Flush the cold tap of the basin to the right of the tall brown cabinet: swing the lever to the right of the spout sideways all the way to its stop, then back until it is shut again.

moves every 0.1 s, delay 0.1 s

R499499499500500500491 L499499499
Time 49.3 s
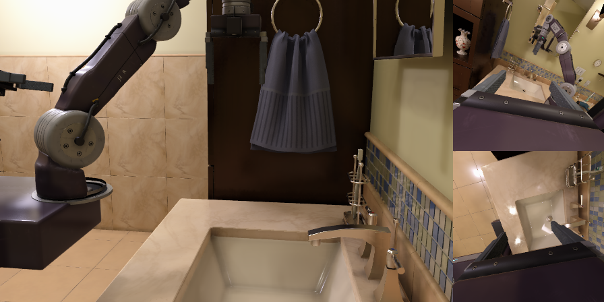C511 R506509510500600500599500485110e463475478 L374510548597509478480478404110e322475509

R502501493501500499500
R506505484501500498491
R510509471502499496500
R514513459503499495492
R516516453503499494500
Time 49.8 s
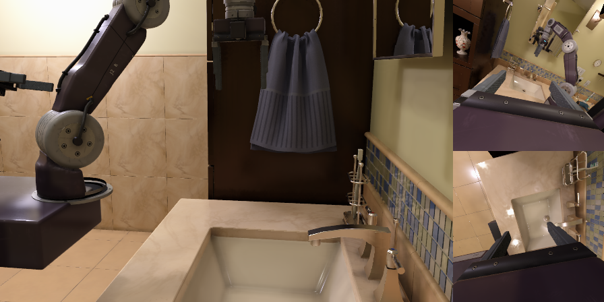C511 R511514500504600503599496486084e456467468 L374510548597509478480478405110e322475509

R518517452503499493491
R519517453503499493500
R519517453503499493491
R519518454502499493500
R520518454502499493492
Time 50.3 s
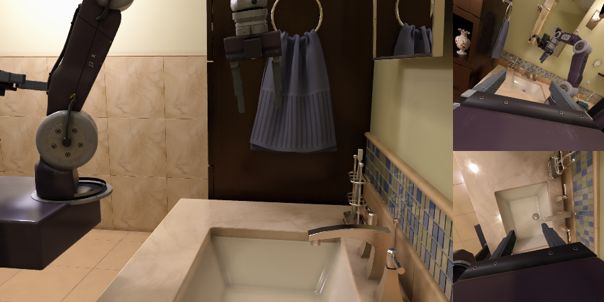C511 R520524475515598509598486487066e448462455 L374510548597509478480478405110e322475509

R520519454502499493500
R521520454502499493491
R521520455503499493500
R522521456503499493491
R523522457502499493500
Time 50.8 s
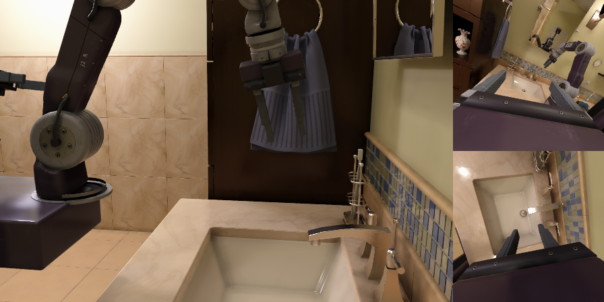C511 R531535452526595516596476488040e451463448 L374510548597509478480478404110e322475509

R524523458502499492492
R525525460503499492500
R526526461503499492500
R528528463503498491500
R529530467504498491500
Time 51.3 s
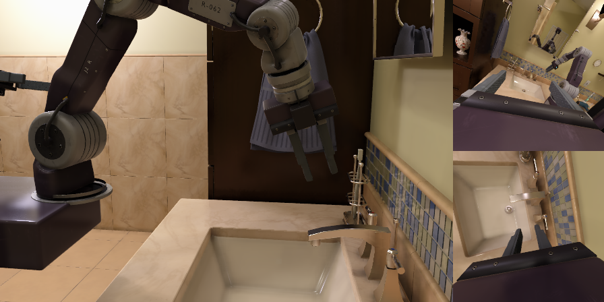C511 R545548432538590523593464489032e462469438 L374510548597509478480478404110e322475509

R531532472504499490500
R532535477504499490500
R533537485504499490500 L499500500
R535538494505499489500
R531534500504499490500
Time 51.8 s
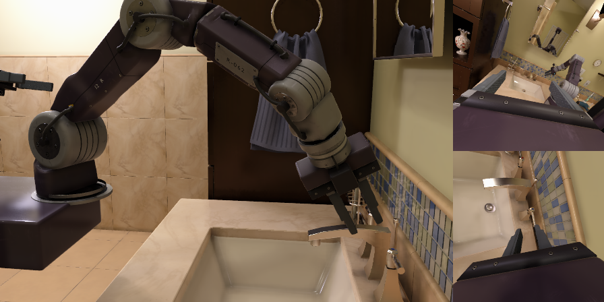C511 R561567422551580531586451488032e476484426 L374510548597509478480478404110e322475509

R523526505503499492500
R513515506
R506505504
R501500502500500498500
hold
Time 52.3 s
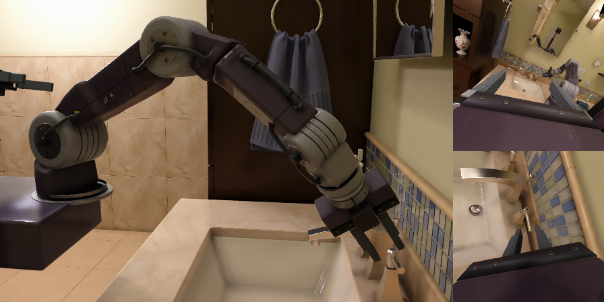C511 R568575423556576534582445487032e481491424 L374510548597509478480478404110e322475509

hold
R509509505
R517519510
R519524511
R517522511
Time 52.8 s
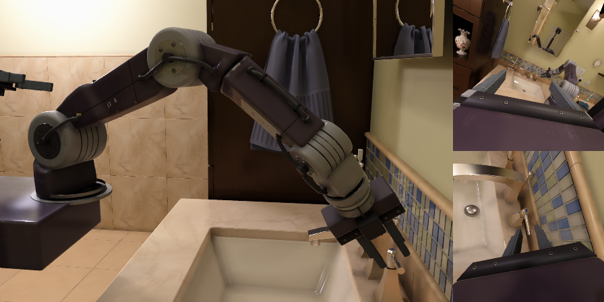C511 R574582426556576534582445488032e485498425 L374510548597509478480478404110e322475509

R511515508
R506507505
R502502502
hold
hold
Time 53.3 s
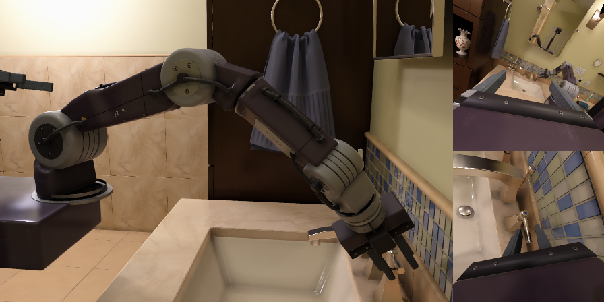C511 R577587428556575534582444487032e488503426 L374510548597509478480478404110e322475509

R499499500500500500478
hold
R499499500
hold
R500498500500500500497
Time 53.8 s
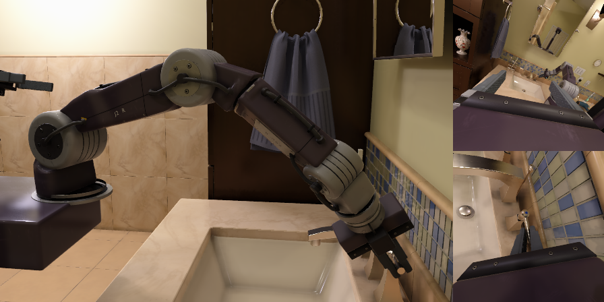C511 R577587428556575534582445487011e488503426 L374510548597509478480478404110e322475509

hold
hold
hold
R498498500502504501500
R496498501505508502500
R494498502508512503509
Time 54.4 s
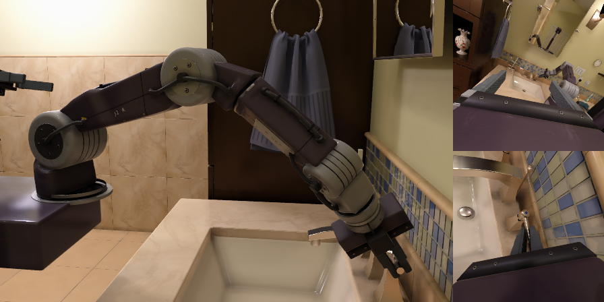C511 R576587428556576533583447482011e488502426 L374510548597509478480478404110e322475509

R493498502510515503500
R491498503511517505500
R490499504511517505507
R491499505511516505500
R493499505511516504500
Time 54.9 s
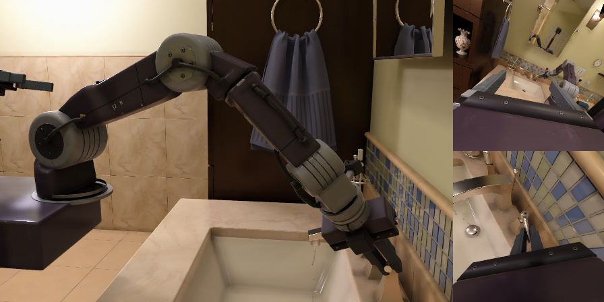C511 R573587430560574530576459450012e485496428 L374510548597509478480478404110e322475509

R494499505512516504500
R494499505512515504500
R495499505512515504500
R495499505511516504500
R495499506511516504500
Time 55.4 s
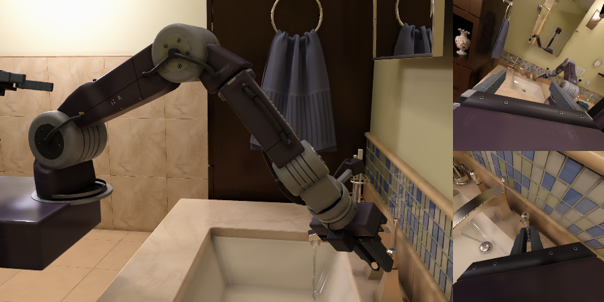C511 R570587432562573527560477424011e484493429 L374510548597509478480478404110e322475509

R496499506511516504500
R496499506512516504500
R496499506512515504500
R497499506512515503500
R497499506512515503500
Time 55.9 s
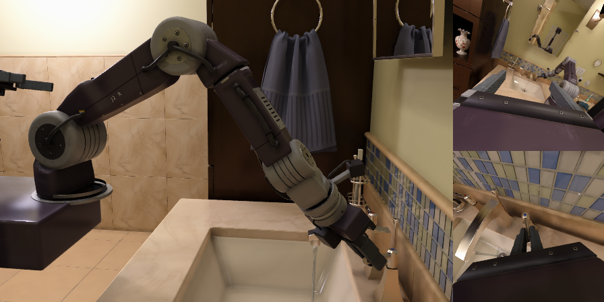C511 R568587435565572524536499407011e483491432 L374510548597509478480478404110e322475509

R497499506512515503500
R497499506512515504500
R498499507512515504500
R498499507512515503500
R498499507512515503500
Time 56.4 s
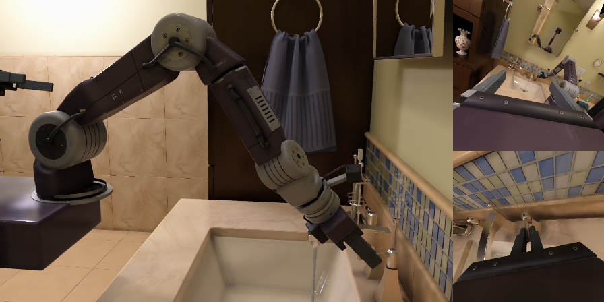C511 R568587438567571521508521403011e483489435 L374510548597509478480478404110e322475509

R499499507512514503500
R499499506510511502500
R499499505507508502500
R499499504504505501500
hold
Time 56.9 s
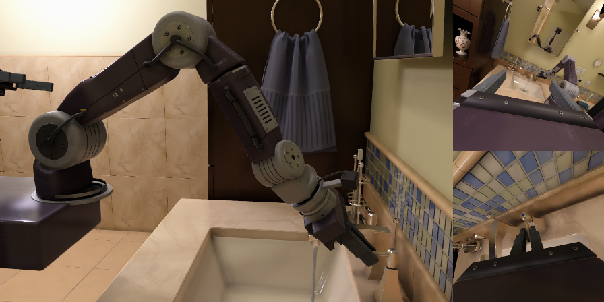C511 R568587440568571519489535407013e483488437 L374510548597509478480478404110e322475509

hold
hold
R499499502498497500500
R499499501495493499500
R499499498492489498500
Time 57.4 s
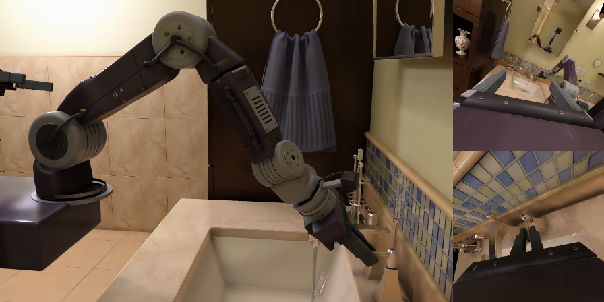C511 R568587440568571520494533406011e483488436 L374510548597509478480478404110e322475509

R499499496489487497500
R499499495488485496500
R500498494488485496500
R500498494489485497500
R500498494489485496500
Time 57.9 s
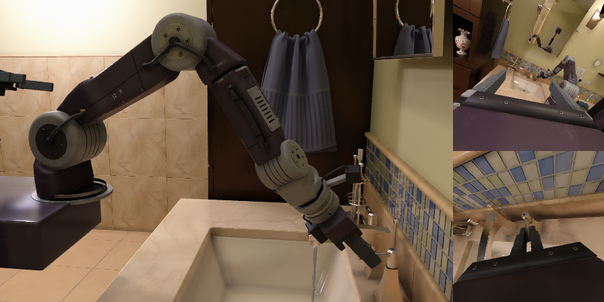C511 R568587437566572522519513403012e483489434 L374510548597509478480478404110e322475509

R501498495489485496500
R501498495489485496500
R501498495489485496500
R502499495489485496500
R502499495489485496500
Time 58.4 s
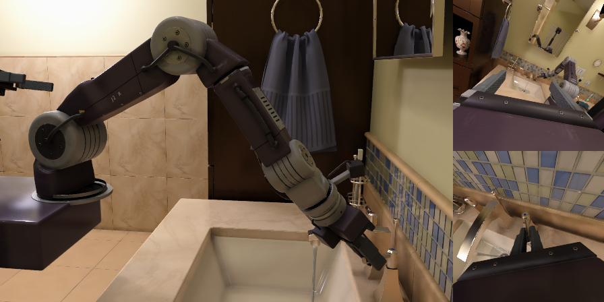C511 R569587434564573526544492411011e483491431 L374510548597509478480478404110e322475509

R502499495489485496500
R503499495489485496500
R503499495489485495500
R503499495489485495500
R504499495489485496500
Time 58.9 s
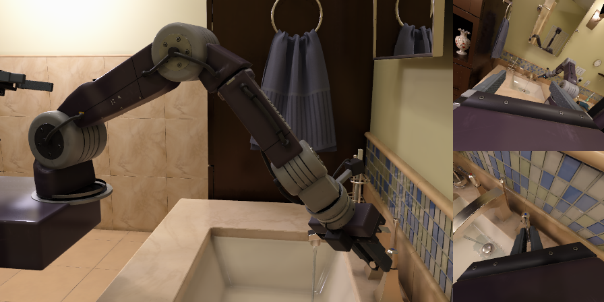C511 R571587432562573529565472430011e484494429 L374510548597509478480478404110e322475509

R504499496490486496500
R505499496490486496500
R505499496490485496500
R506499496490485495500
R506499496490485495500
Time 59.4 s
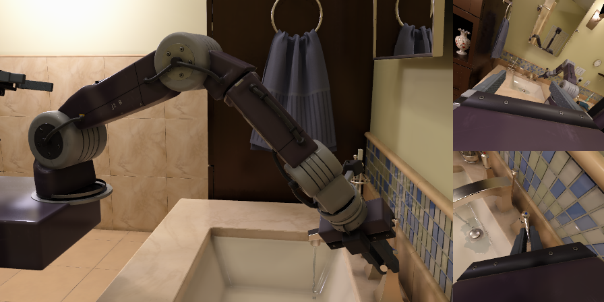C511 R573587429559574532579456456011e486498427 L374510548597509478480478404110e322475509

R507498497490485495500
R507498497490485495500
R507498498490486495500
R506498498492488496500
R505498499494491497500
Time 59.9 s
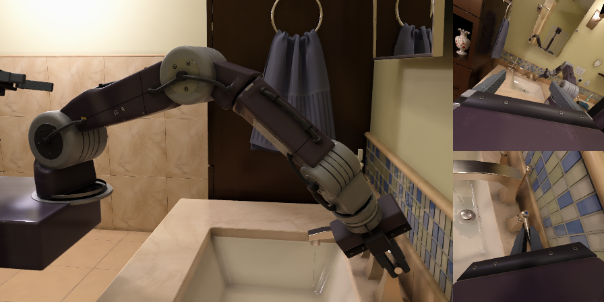C511 R577587428556576534583445486011e488503426 L374510548597509478480478404110e322475509

R503498499497495498500
hold
hold
hold
R502498499499500499516
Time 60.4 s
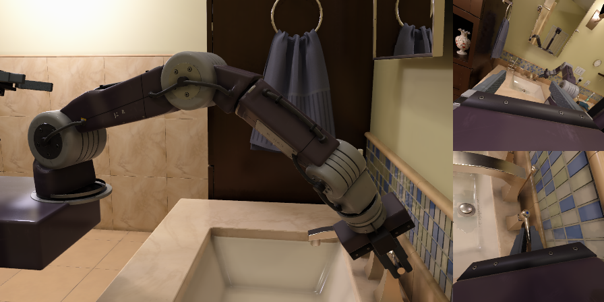C511 R577587428555576535583444491012e488504425 L374510548597509478480478404110e322475509

hold
R502498500500500499500
hold
R495495499501501500500
R487487495502503501500
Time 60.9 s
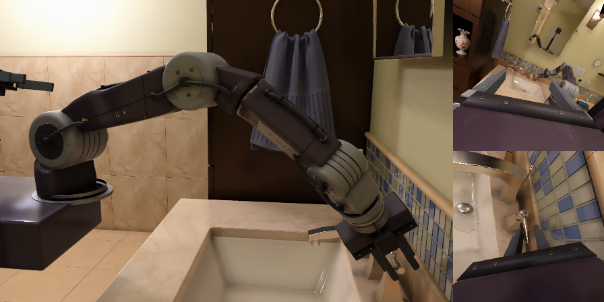C511 R578586428556575535582444491028e488503425 L375510548597509478480478404110e322475509

R480476490502504501517
R474467486
R471462484500500500540
R470461483500500501540
R473465485500500501540
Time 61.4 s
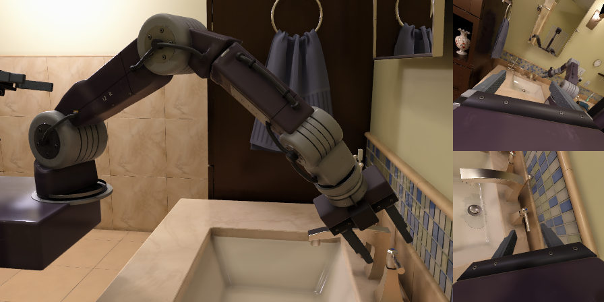C511 R565570420557575533582444487070e477487424 L374510548597509478480478404110e322475509

R479472488500499501540
R486481493
R492491497
R497498500501500500500
R499500500
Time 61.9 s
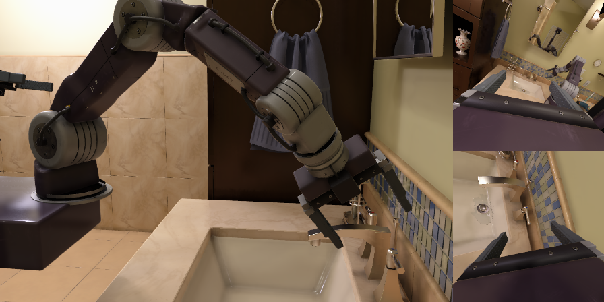C511 R559562417556575534582444487110e472482423 L374510548597509478480478404110e322475509

hold
hold
hold
R499498501
hold
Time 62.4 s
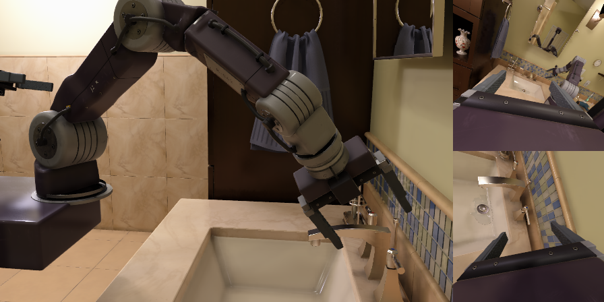C511 R559562417556575534582444487110e472482423 L374510548597509478480478404110e322475509

R499498501
hold
hold
hold
hold
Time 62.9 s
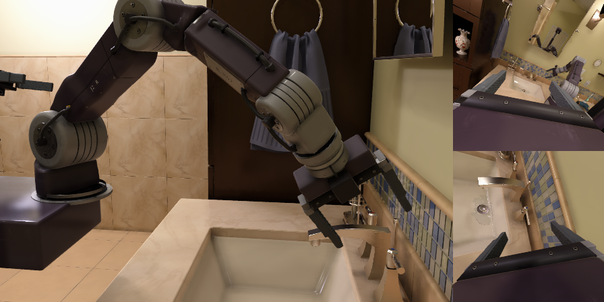C511 R559562417556575534582444487110e472482423 L374510548597509478480478404110e322475509

hold
hold
hold
hold
hold
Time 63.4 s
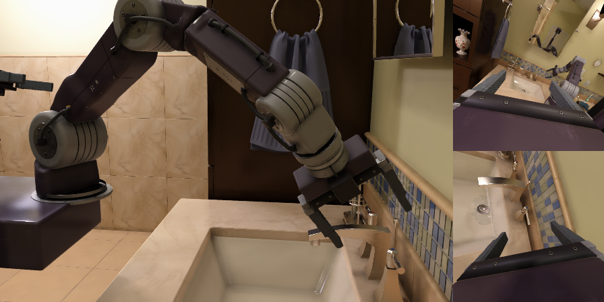C511 R559562417556575534582444487110e472482423 L374510548597509478480478404110e322475509

hold
hold
hold
hold
hold
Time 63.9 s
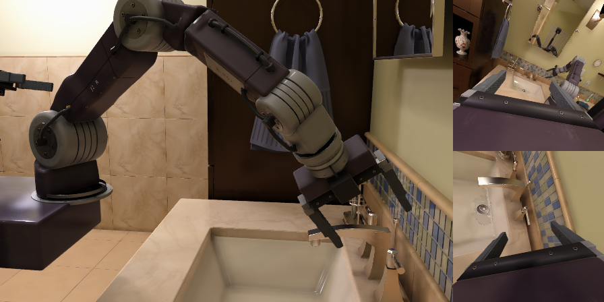C511 R559562417556575534582444487110e472482423 L374510548597509478480478404110e322475509

done
